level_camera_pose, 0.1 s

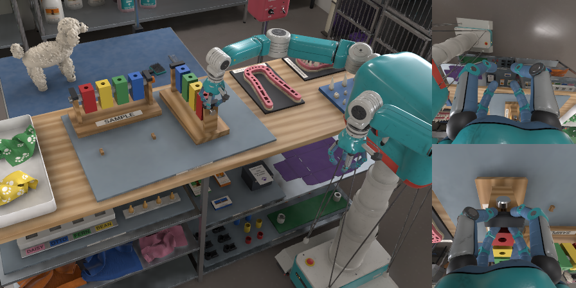R 40 1065 1361, -8 99 10, -96 -10 25, 29, tips 0 -23 122, 24 0 122, 0 19 122, -19 0 122. L 429 902 893, 0 100 1, -25 1 -97, 36, tips 0 24 123, 25 0 123, 0 -25 123, -25 0 124. Base. Camera 1256, 4 69 73, 100 -6 0
R510766590492599510404490525029t500500500i500500500m500500500r500500500 L607726473500600501475501403036t500500500i500500500m500500500r500500500 B500500500

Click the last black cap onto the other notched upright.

R510767591495599512404492525014t501531480i456501461m503459465r539501466
